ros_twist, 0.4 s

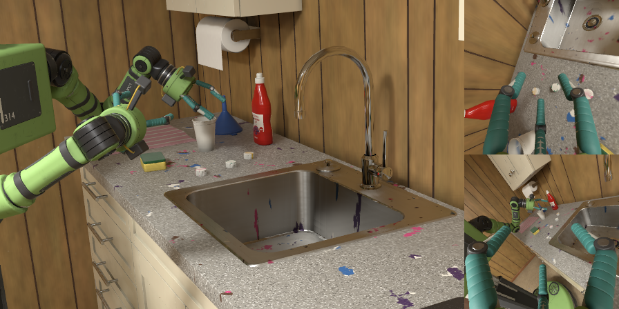R 500 -83 1180, -12 99 -7, 99 12 3, 102. L 436 424 1084, 76 15 -64, 0 -97 -23, 62. Camera 1195 -1326 1478, -36 89 -27, 93 36 -7

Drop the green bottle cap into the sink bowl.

right_twist: {linear: {x: 0.000, y: 0.000, z: 0.000}, angular: {x: 0.00, y: 0.00, z: 0.00}}
right_gripper: {position: 0.102}
left_twist: {linear: {x: 0.008, y: 0.023, z: -0.153}, angular: {x: 0.13, y: 0.38, z: 0.30}}
left_gripper: {position: 0.062}
